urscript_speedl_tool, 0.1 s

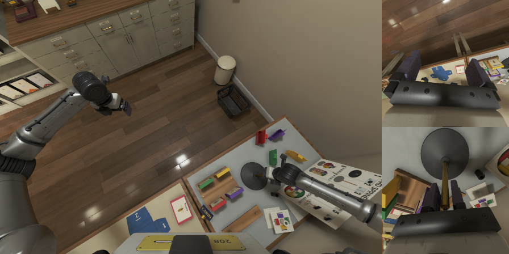R 427 799 15, 1 100 0, 96 -1 -29, 24. L -326 541 278, 0 100 0, 100 0 0, 94. Base. Camera 984, 0 94 35, 100 0 0

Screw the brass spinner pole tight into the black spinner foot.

speedl(in_tool([0.004, -0.001, 0.002, 0.01, -0.02, -2.22]), a=5) # right
rq_move(189) # right
speedl(in_tool([0.000, 0.000, 0.000, 0.00, 0.00, 0.00]), a=5) # left
rq_move(0) # left
set_base([0.000, 0.000, 0.00])
